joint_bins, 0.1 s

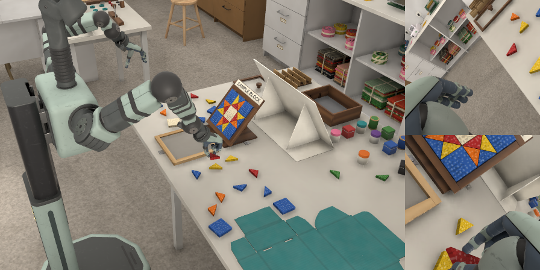R joints 138 29 19 121 23 19 -20, 501 -218 921, 0 0 -100, 100 5 0, 7, tips 12 24 104, 13 50 105, 5 37 56, -8 35 49. L joints 164 77 39 118 77 4 -45, 441 400 1050, -1 0 -100, -99 -17 1, 81, tips 13 10 103, 18 -89 104, 3 -89 105, -11 -90 102. Torso joints 722. Base. Camera -160 -1357 1929, 39 72 -57, 88 -48 0

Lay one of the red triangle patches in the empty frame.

122 139 142 128 142 132 123 0 128 128 128 128 128 128 128 128 128 128 128 128 128 128 128 128 128 128 128 255 128 128 128 128 128 128 128 128 128 128 128 128 127 128 128 128
